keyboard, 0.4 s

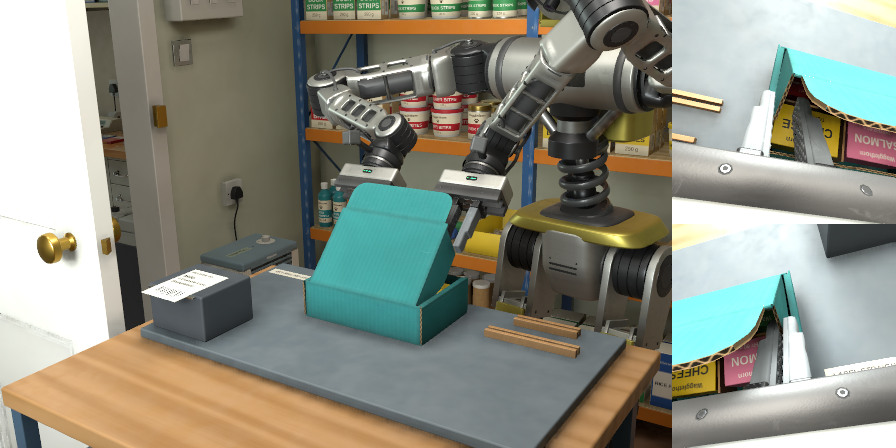R 4 392 1270, -45 64 -62, -80 1 59, 2. L 165 385 1164, -45 64 -62, -82 -1 57, 18. Base. Camera 1390, -1 29 96, 100 4 0

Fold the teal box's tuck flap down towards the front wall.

R> d1 s1 x2 L> d29 r14 s6 i11 e1 j4
